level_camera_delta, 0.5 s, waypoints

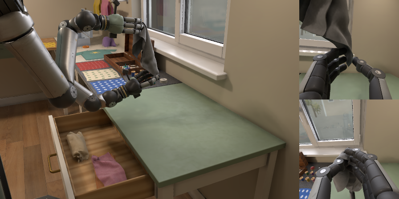R -49 164 1203, 86 15 50, 50 1 -87, 0, tips 0 -10 145, 23 -1 145, 0 7 149, -23 -2 146. L 22 387 1192, 89 -37 28, 30 0 -95, 11, tips 0 15 145, 23 -14 146, 0 -14 146, -23 -12 147. Base. Camera 1327, 0 39 92, 100 1 0

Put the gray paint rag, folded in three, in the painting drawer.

R500500500500499500500t500510495i500500500m500489496r500498499 L501501500500500500489t500493500i500508500m500508500r500509500 B500500500
